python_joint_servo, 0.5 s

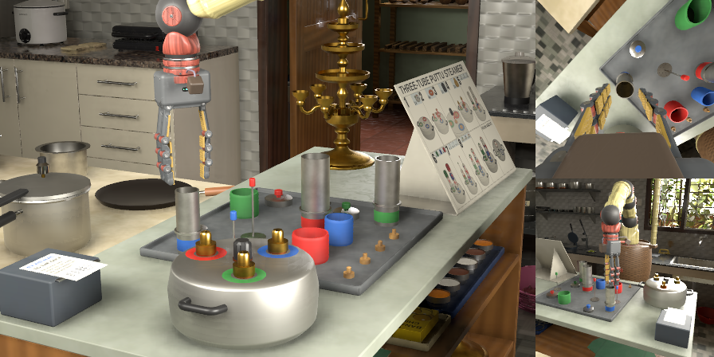R joints -18 52 15 48 0 66 53, 789 249 165, -1 0 -100, -57 -82 0, 58. Torso joints 307. Base. Camera -153 1505 571, 50 -82 -26, -85 -52 -1
arm.servo_j([-0.316, 0.904, 0.254, 0.833, 0.003, 1.150, 0.919])
arm.gripper.move(0.058)
torso.move(0.307)
base.move(0.000, 0.000, 0.000)

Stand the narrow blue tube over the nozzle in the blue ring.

arm.servo_j([-0.317, 0.947, 0.285, 0.833, 0.003, 1.076, 0.920])
